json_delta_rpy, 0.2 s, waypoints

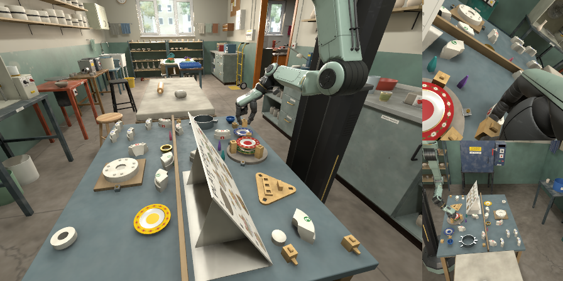R 196 -167 121, -1 -1 -100, 95 -32 0, 10, tips 19 36 148, 21 76 150, 8 54 76, -13 52 67. Base. Camera 622 632 501, -26 -84 -48, -95 30 -1

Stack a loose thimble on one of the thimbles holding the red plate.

{"arm": {"position": {"x": 1.5, "y": 61.5, "z": 0.9}, "rotation": {"roll": 0.6, "pitch": -0.3, "yaw": 13.5}, "grip": 0.00, "thumb": {"thumb_x": 1.2, "thumb_y": 15.2, "thumb_z": -4.0}, "index": {"index_x": 2.2, "index_y": -15.0, "index_z": -4.3}, "middle": {"middle_x": 0.0, "middle_y": -0.8, "middle_z": 0.6}, "ring": {"ring_x": 0.1, "ring_y": -0.8, "ring_z": 0.5}}, "base": {"forward": -0.2, "left": 0.0, "turn_left": 0.0}}
